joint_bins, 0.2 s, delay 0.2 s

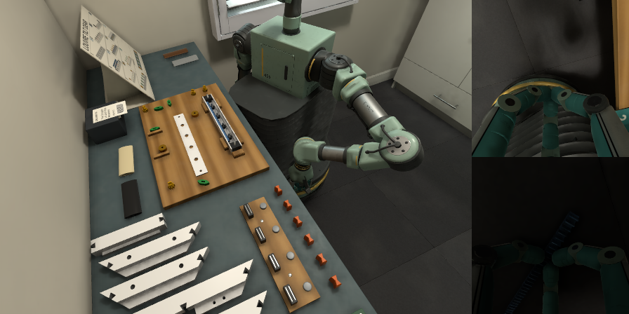R joints -11 14 12 31 43 -32 -41, 75 -392 2, 0 0 -100, 99 14 0, 9, tips 0 -16 132, 9 6 132, -9 6 132. L joints 87 63 -125 138 -143 79 50, 290 288 464, 0 0 -100, 99 -16 0, 0, tips 0 9 147, 7 -2 146, -6 -3 147. Torso joints 25. Base. Camera 825 562 1368, -41 -50 -77, -71 70 -8

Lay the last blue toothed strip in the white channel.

128 128 128 127 128 129 127 9 128 128 128 128 128 128 128 128 128 128 128 128 128 128 128 128 0 128 128 128 128 128 128 128 128 128 128 115 158 128
